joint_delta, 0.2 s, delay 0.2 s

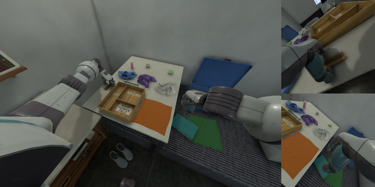R joints 96 54 -88 139 42 -81 77, 538 -102 229, 0 0 -100, 99 17 0, 60, tips 21 18 153, 30 98 154, 6 98 154. L joints 72 40 -27 26 80 -97 -117, 719 599 0, 0 -1 -100, 1 100 -1, 28, tips 24 -24 134, 25 -92 135, 8 -55 93. Torso joints 503. Base. Head 22 49. Camera 172 29 690, 61 25 -75, 37 -93 0

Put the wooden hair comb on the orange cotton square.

R500499500500501500500501t500499500i500500500m500500500 L501499499496499501498493t500495500i500505501m500500500 B500500500
